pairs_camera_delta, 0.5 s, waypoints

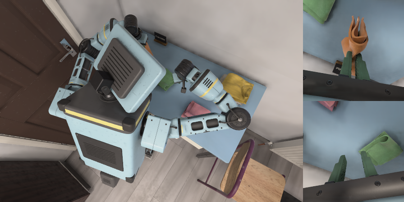R 190 -121 866, 18 12 98, -97 21 16, 34. L -60 -350 938, 22 21 95, -92 -28 28, 9. Base. Camera 1746, -10 -38 -92

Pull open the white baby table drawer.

R: position x=+0 y=+0 z=+0 rotation rx=-0.1 ry=+0.1 rz=+0.0 | L: position x=+0 y=-1 z=+0 rotation rx=-0.2 ry=+0.0 rz=+0.3 grip=-2 | base forward=+0 left=+0 turn_left=+0.0
